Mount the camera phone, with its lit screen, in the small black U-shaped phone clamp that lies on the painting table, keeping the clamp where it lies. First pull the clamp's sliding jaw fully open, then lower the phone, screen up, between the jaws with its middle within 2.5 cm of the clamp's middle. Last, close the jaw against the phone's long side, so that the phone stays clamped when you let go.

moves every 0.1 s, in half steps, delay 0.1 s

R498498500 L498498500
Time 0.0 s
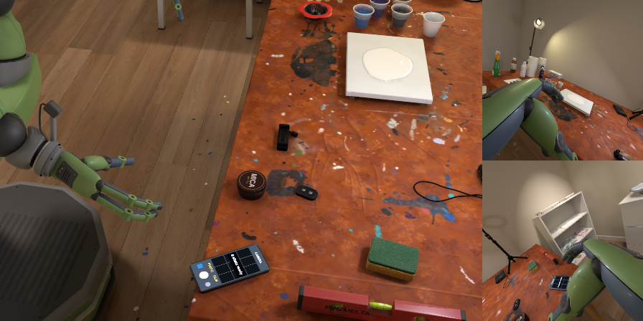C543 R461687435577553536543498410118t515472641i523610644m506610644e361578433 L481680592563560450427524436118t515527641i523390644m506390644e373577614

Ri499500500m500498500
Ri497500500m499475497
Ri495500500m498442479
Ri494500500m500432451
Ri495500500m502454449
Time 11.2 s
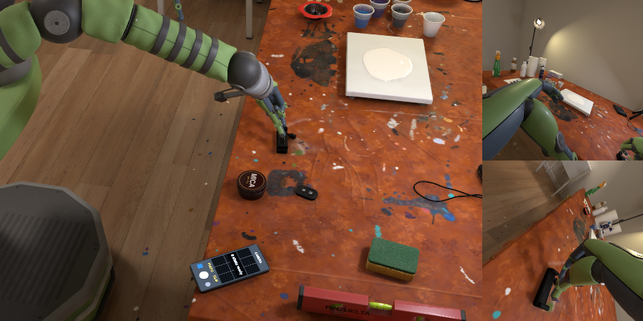C543 R533720519544589486515508599011t516521647i516561644m506534580e421631491 L481680592563560450427524436118t515527641i523390644m506390644e373577614

hold
hold
hold
Rt498498500i500503501m500499503
Rt498486500i501516503m499501511
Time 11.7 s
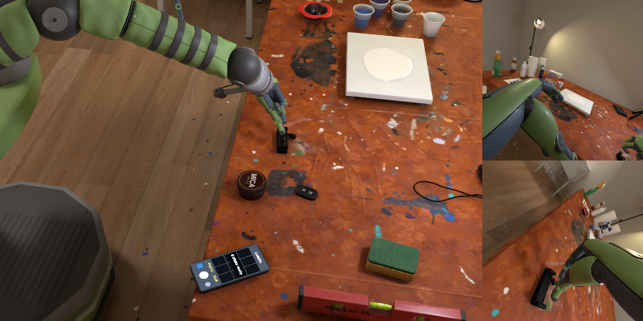C543 R533719519544589486515508599012t516521647i515561644m506534580e420631491 L481680592563560450427524436118t515527641i523390644m506390644e373577614

Rt499471499i501532503m498515543
Rt500464496i506541499m499549559
Rt501467494i507532497m500571547
Rt500477494m502550519
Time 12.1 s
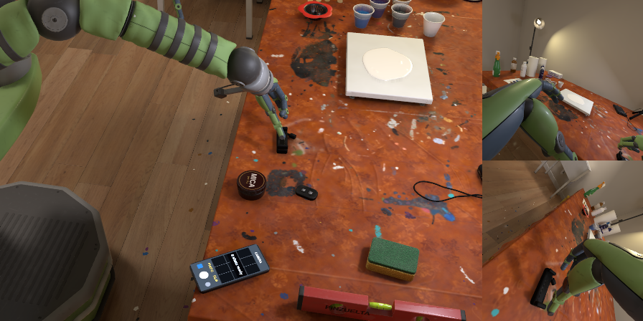C543 R533719519544589486515508599062t515495646i517593647m504550625e420631491 L481680592563560450427524436118t515527641i523390644m506390644e373577614

Rt499488497m502530502
Rm501513499
hold
Rt500503502m500500499
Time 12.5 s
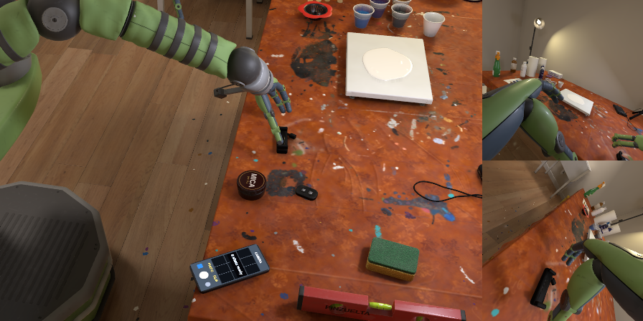C543 R533719519544589486515508599118t515473641i523610644m506608644e420631491 L481680592563560450427524436118t515527641i523390644m506390644e373577614

R492492482500498500500t500509502i500494500m500492500
R481480455502494500500t500512503i500489500m500488500
R470466420502490500500t500511503i500489500m500487501
R460456391502488500500t500507501i500489500m500495500
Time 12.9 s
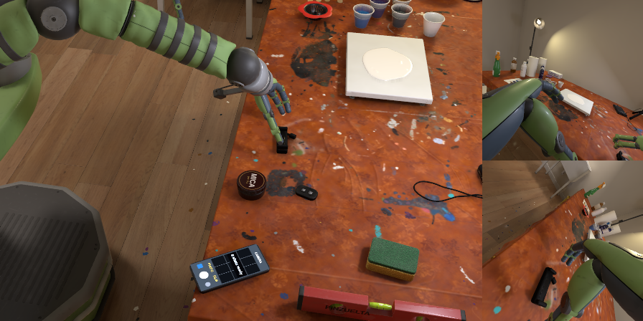C543 R532719518544589487514508599107t515481643i523604644m506602644e420629489 L481680592563560450427523436118t515527641i523390644m506390644e373577614

R454456371504484501500t500501501i500495500m500495500
R450462362503482503500t500498498i500496500
R447474356503480503500t500498498i500498500m500497500
R446486353503478503500t500499500
